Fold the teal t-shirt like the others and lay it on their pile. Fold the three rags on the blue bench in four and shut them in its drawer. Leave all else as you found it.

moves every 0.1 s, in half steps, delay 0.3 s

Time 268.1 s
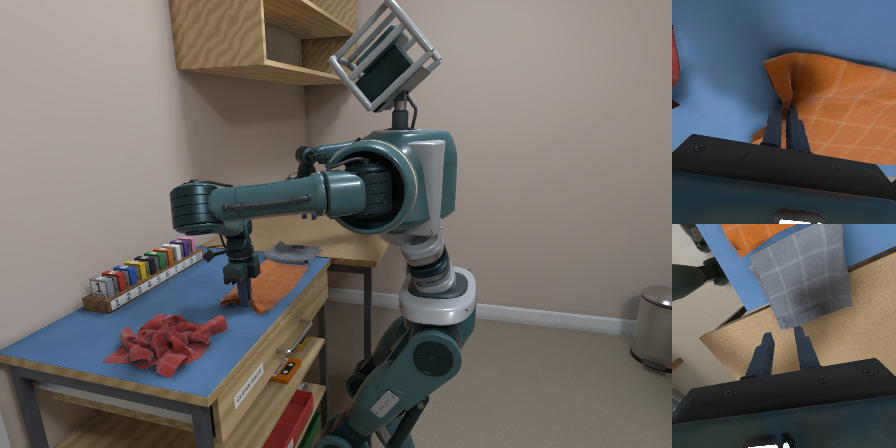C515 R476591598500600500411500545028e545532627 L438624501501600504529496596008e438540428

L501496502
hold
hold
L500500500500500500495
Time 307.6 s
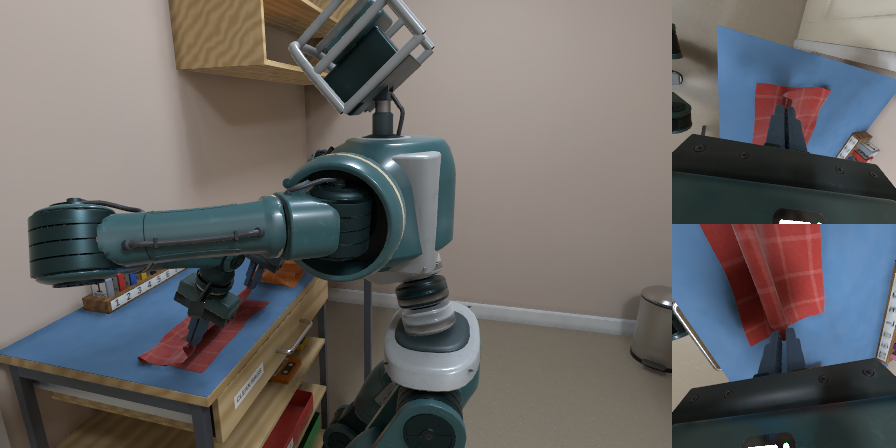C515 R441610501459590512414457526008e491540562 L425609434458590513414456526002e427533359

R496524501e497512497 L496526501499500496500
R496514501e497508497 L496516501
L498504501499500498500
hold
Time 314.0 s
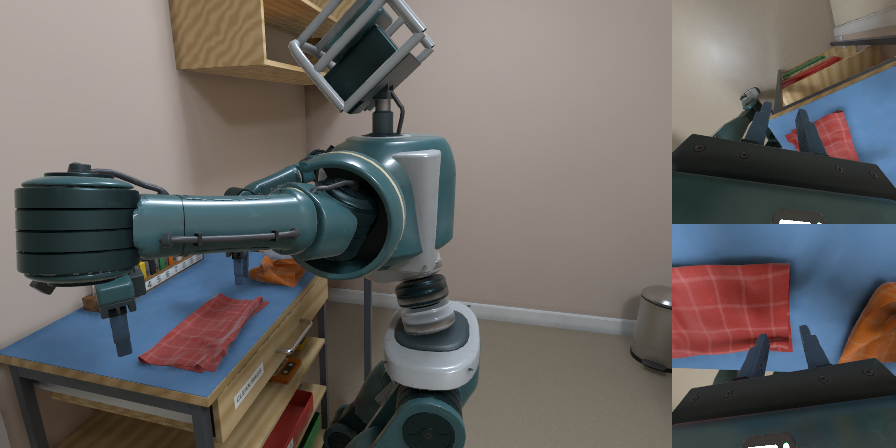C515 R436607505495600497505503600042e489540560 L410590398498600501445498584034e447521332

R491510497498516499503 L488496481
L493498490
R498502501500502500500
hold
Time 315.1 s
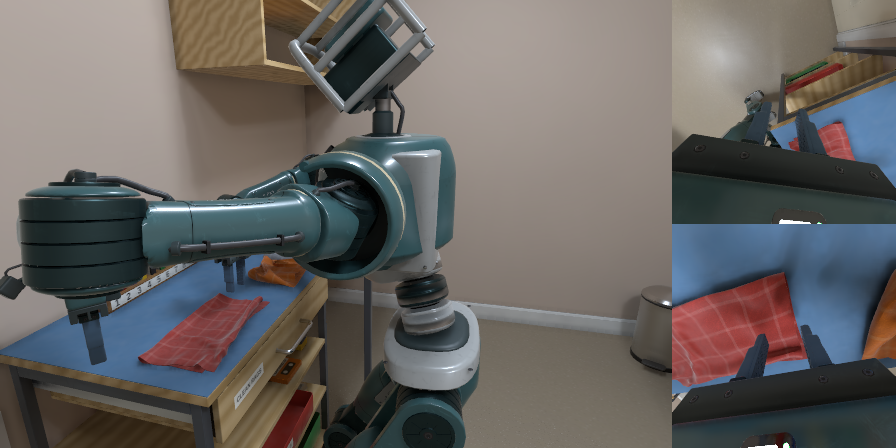C515 R432612503498600495529505596045e486543557 L405588390500600500445500584034e449522329

R504528499
R504528499
R504524499
R502518499
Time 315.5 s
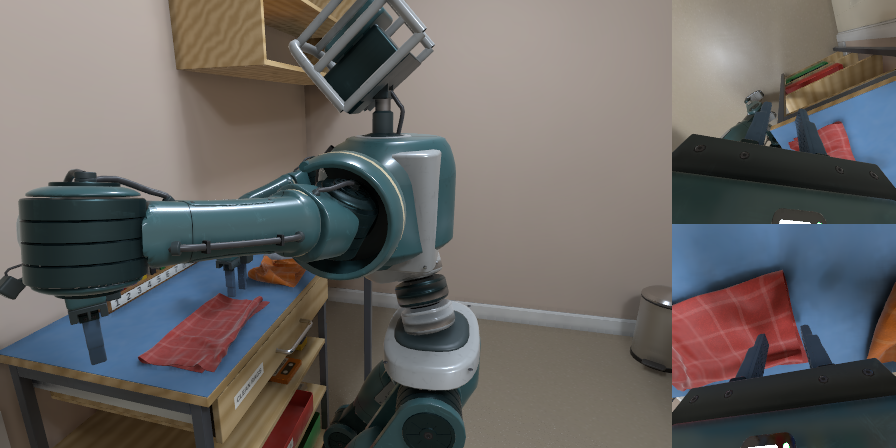C515 R432616503498600495529505596045e486545557 L405588390500600500445500584034e449522329

hold
hold
R500500500
hold
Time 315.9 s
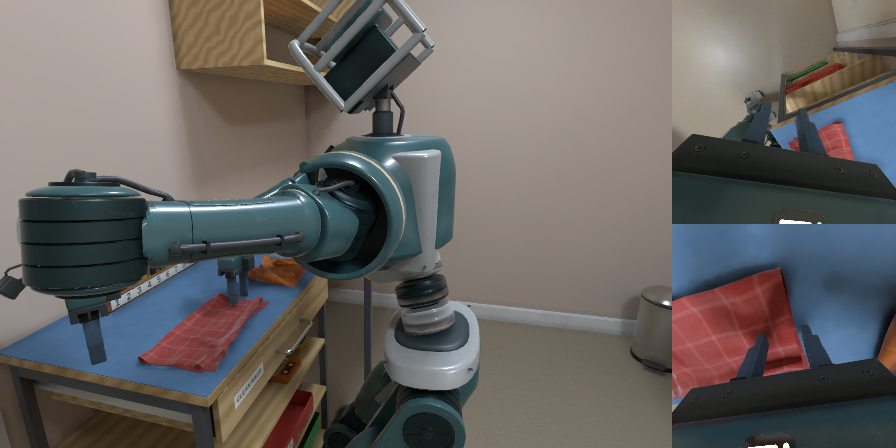C515 R433621503498600495529505596045e486548557 L405588390500600500445500584034e449522329

hold
R500504500
R500506500
R502508499
R500508500
R500508500
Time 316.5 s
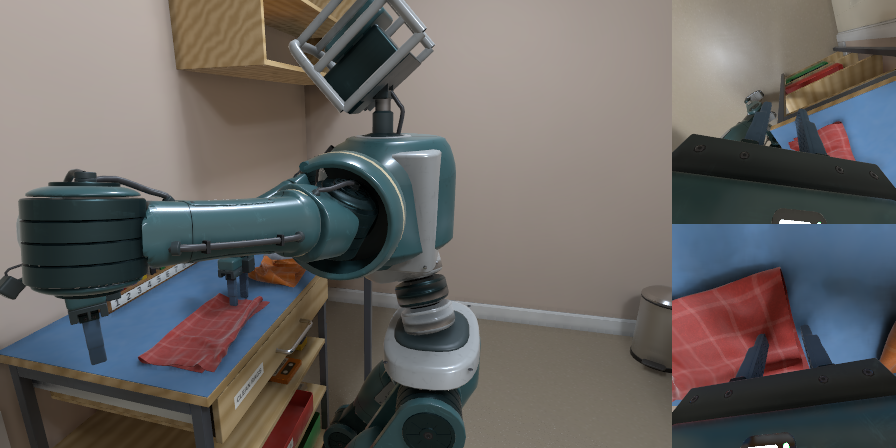C515 R433622503498600495529505596045e486548557 L405588390500600500445500584034e449522329

R500508500
hold
hold
hold
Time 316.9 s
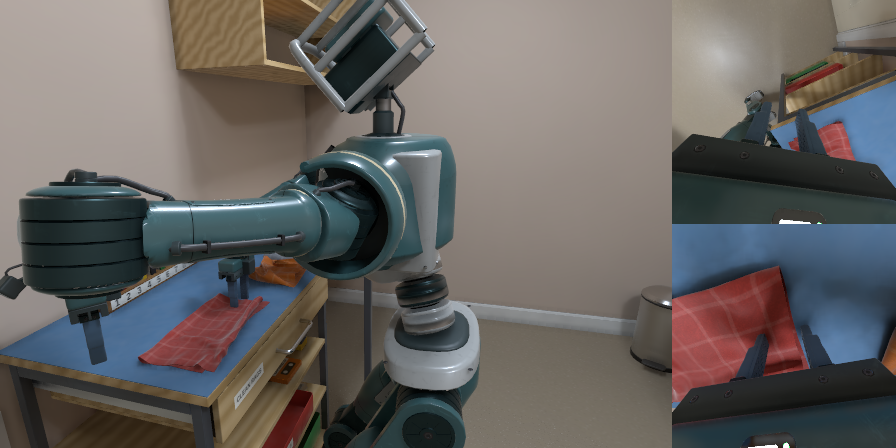C515 R433623503498600495529505596045e486549556 L405588390499600500445500584034e449522329

hold
hold
R500508500499500498500
R500506500501500498500
R500506500502500499500
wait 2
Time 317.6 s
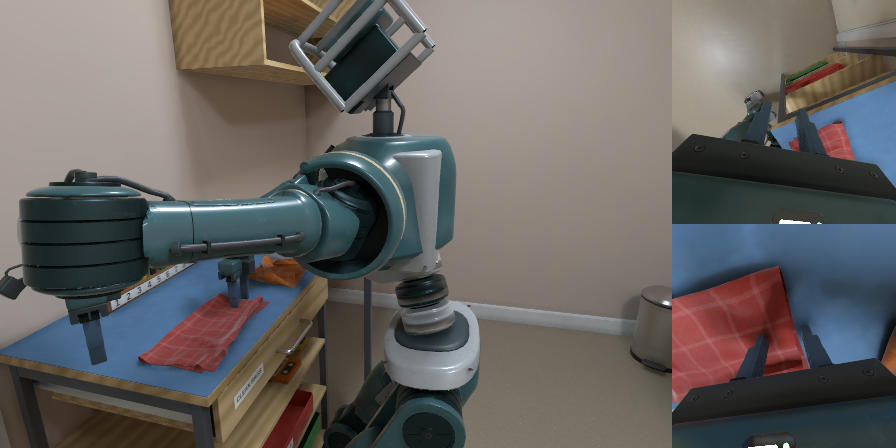C515 R433623503499600496529504596045e485549556 L405588390499600500445500584034e449522329

hold
R500508500
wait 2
R500506500502500499494
R499506498
R499506498501500498494
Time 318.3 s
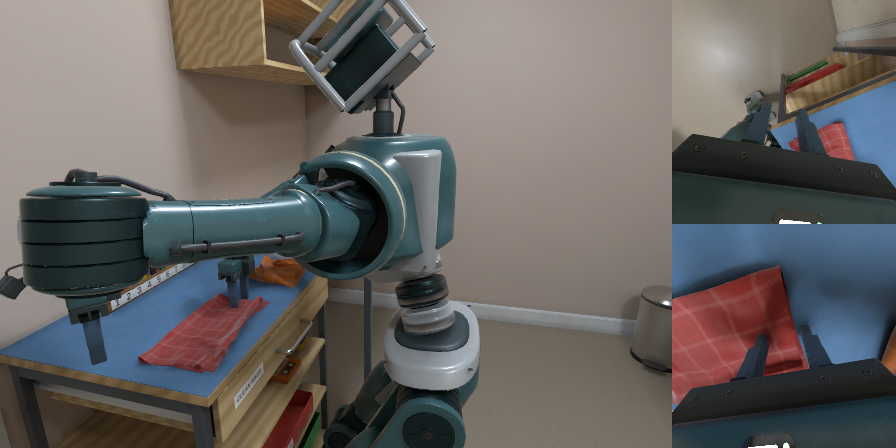C515 R433623503498600496529504596045e485549556 L405588390499600500445500584034e449522329

R499508498499500498500
R500508500500500500495
R499508498498500501500
R499508498500500500495
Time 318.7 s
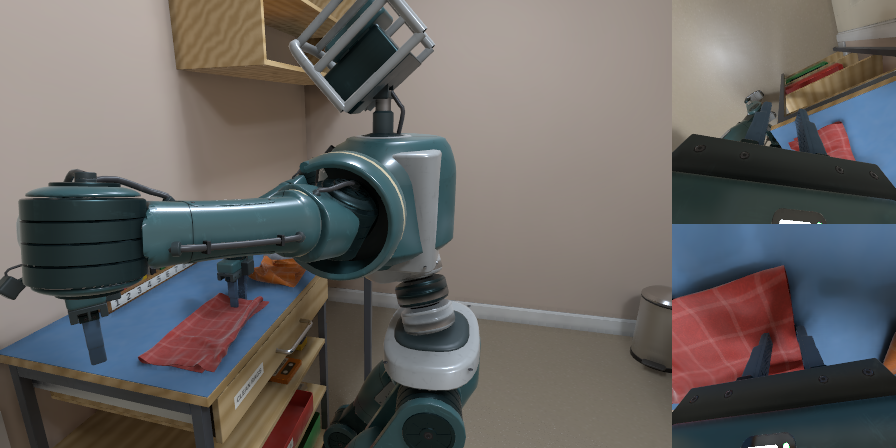C515 R433623502499600496529504596034e485549556 L405588390499600500445500584034e449522329

R499506498500500500500
R499508498500500500495
R499508496498500499500
R499508498498500499495
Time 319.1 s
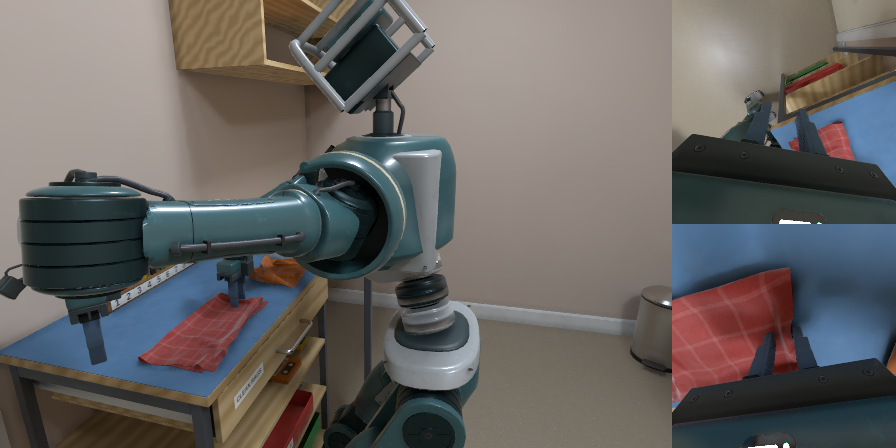C515 R432623501498600495529505596025e485549555 L405588390499600500445500584034e449522329

R499506496
R499508498500502500495
R499508496
R499508496500500500497
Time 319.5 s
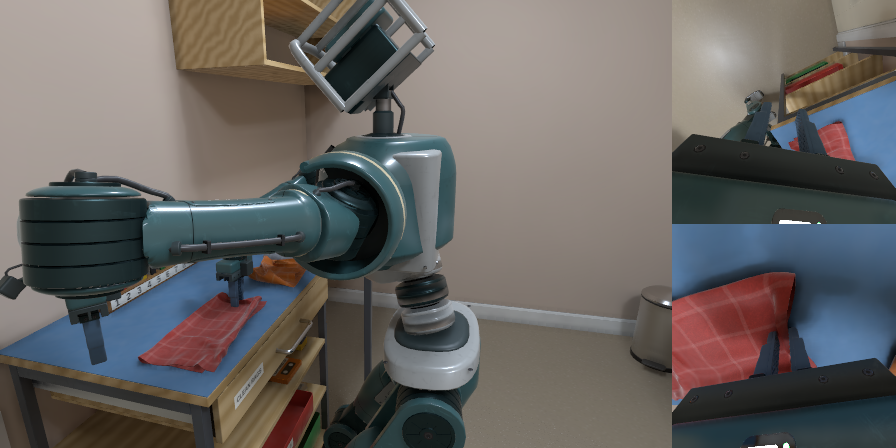C515 R432623500498600493528507596015e485549555 L405588390499600500445500584034e449522329

R499508496
R498508494500500500495
R498506492500500500495
hold
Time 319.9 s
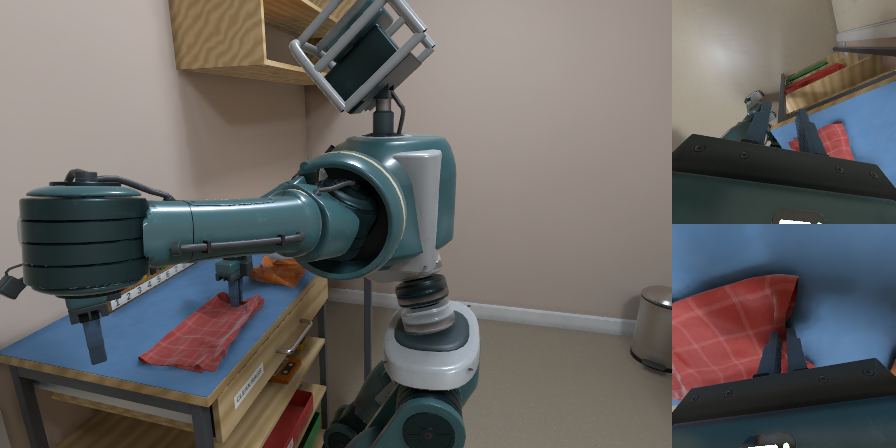C515 R432623500498600493529507595009e484549555 L405588390499600500445500584034e449522329

hold
hold
hold
hold
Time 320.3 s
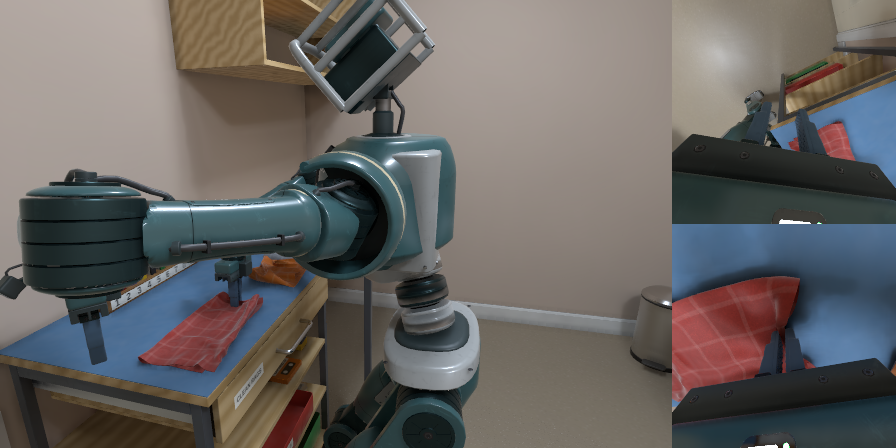C515 R432623499498600494529507595006e484549555 L405588390499600500445500584034e449522329

R500504494
R500502494
R501500496
R503498497
R501498498
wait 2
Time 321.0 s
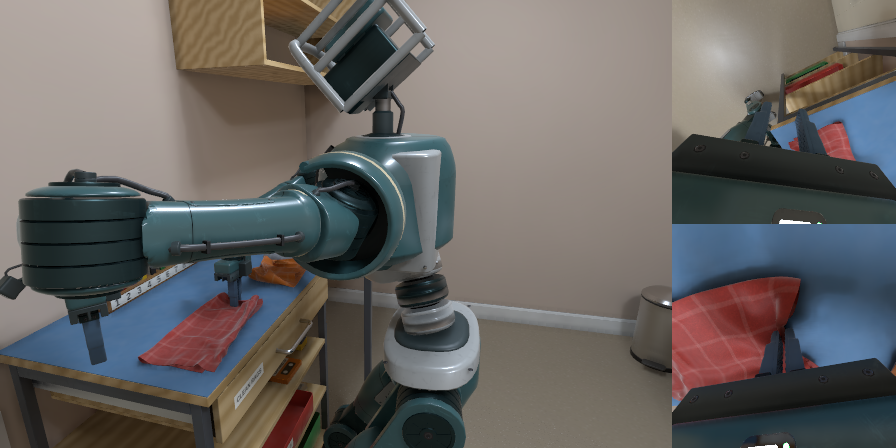C515 R431622499498600493529507595006e484549555 L405588390500600500445500584034e449522329

R501502498
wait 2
R501492498
R501480496
R498466492
R497456489
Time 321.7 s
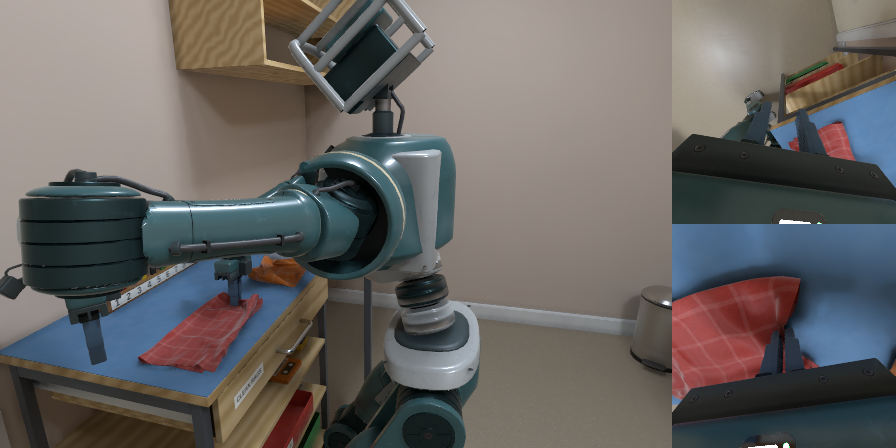C515 R432622499498600493529507595005e484549555 L405588390500600500445500584034e449522329

R495450483501500498500
R494448479503500497500
R491448471506500498500
R490448466506500498500
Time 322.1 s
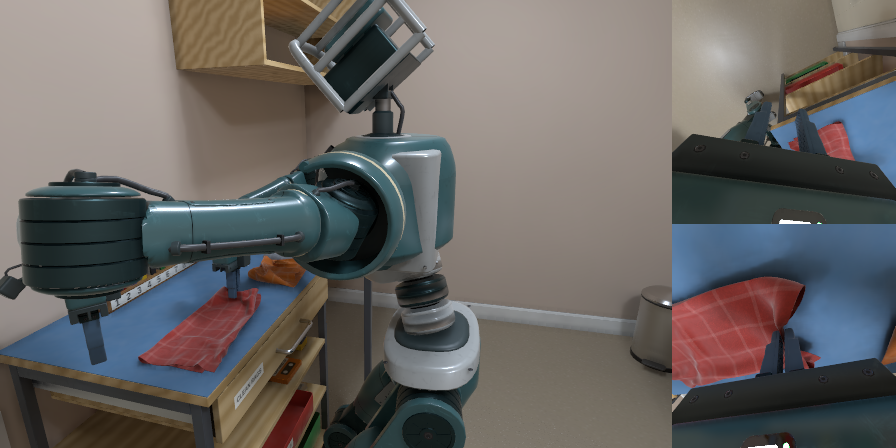C515 R431615497498600493529507595005e483547555 L405588390500600500445500584034e449522329

R488454460506500498500
R487460456506500498500
R487468452508500498500
R487474450508500498500
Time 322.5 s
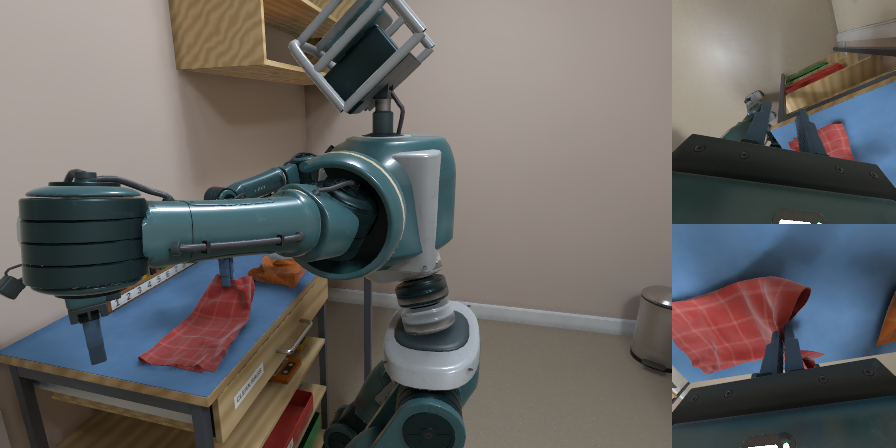C515 R429603491499600497529503596005e478542551 L405588390500600500445500584034e449522329

R484476446510500497500
R483480445510500497500
R484486442508500498500
R484492442508500498500
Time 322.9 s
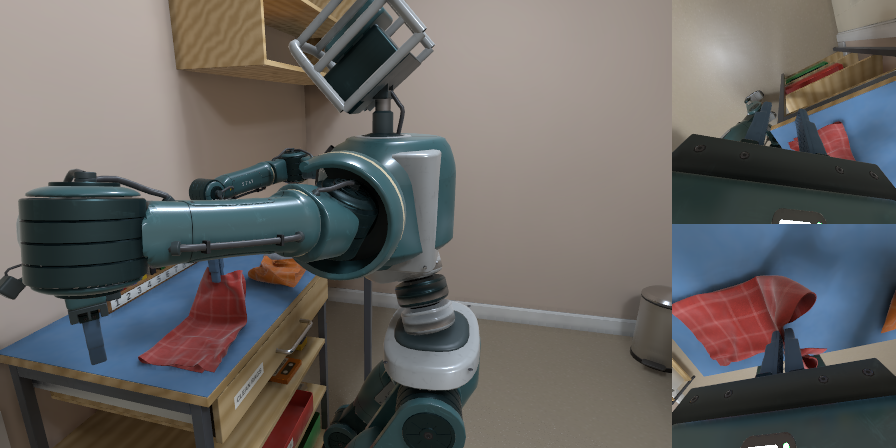C515 R427597480501600503529497596005e470538542 L405588390500600500445500584034e449522329

R483502443508500498500
R483510443510500497500
R485518444510500499500
R486522446510500499500
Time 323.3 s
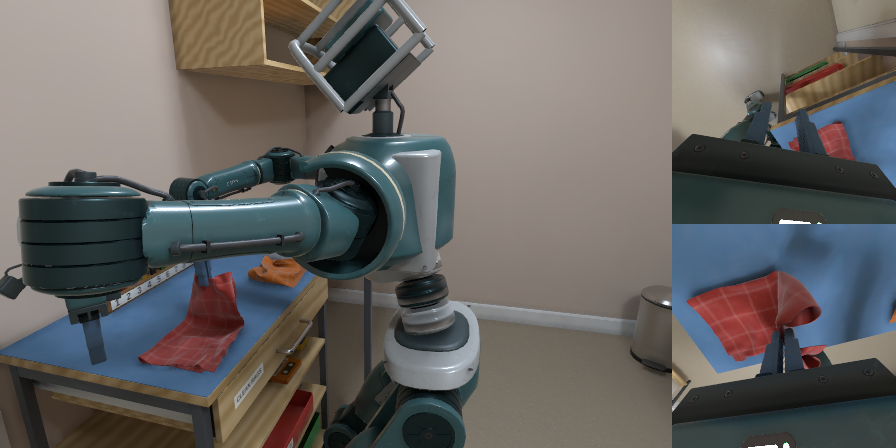C515 R424594470503600508529491595005e462536529 L405588390500600499445500584034e449522329

R486526448508500498500
R485528450508500498500
R486534454508500498500
R487540456506498500500
